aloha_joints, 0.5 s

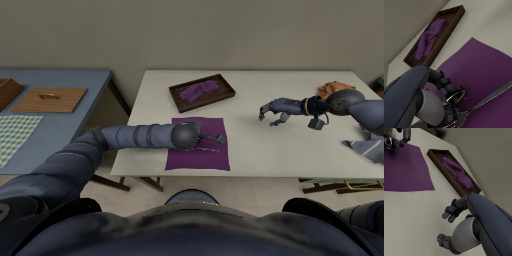R joints 80 89 -92 118 100 -40 -25, 446 -326 953, 6 6 -100, 70 71 8, 30, tips 15 24 124, 24 69 125, 6 69 125, -10 40 66, -21 39 60. L joints 52 19 -80 128 20 -105 80, 389 -12 901, 0 0 -100, -99 15 0, 33, tips 15 -21 124, 24 -70 126, 6 -67 126, -10 -43 56, -22 -42 51. Torso joints 703. Base. Head 0 57. Camera 120 0 1401, 54 0 -84, 0 -100 0
[0.907, 0.337, -1.388, 2.228, 0.353, -1.830, 1.393, 0.34, 0.015, -0.021, 0.124, 0.024, -0.070, 0.126, 0.006, -0.067, 0.126, -0.010, -0.043, 0.056, -0.022, -0.042, 0.051, 1.395, 1.549, -1.606, 2.056, 1.754, -0.695, -0.432, 0.31, 0.015, 0.024, 0.124, 0.024, 0.069, 0.125, 0.006, 0.069, 0.125, -0.010, 0.040, 0.066, -0.021, 0.039, 0.060, 0.703, 0.000, 0.000, 0.000, 0.000, 1.001]

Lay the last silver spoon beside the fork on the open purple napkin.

[0.897, 0.156, -1.428, 2.094, 0.297, -1.918, 1.488, 0.19, 0.016, -0.031, 0.123, 0.023, -0.063, 0.125, 0.007, -0.062, 0.124, -0.010, -0.042, 0.056, -0.022, -0.042, 0.051, 1.393, 1.549, -1.607, 2.055, 1.756, -0.692, -0.435, 0.31, 0.015, 0.025, 0.124, 0.024, 0.068, 0.125, 0.006, 0.069, 0.125, -0.010, 0.040, 0.066, -0.021, 0.039, 0.060, 0.704, 0.000, 0.000, 0.000, 0.000, 1.000]
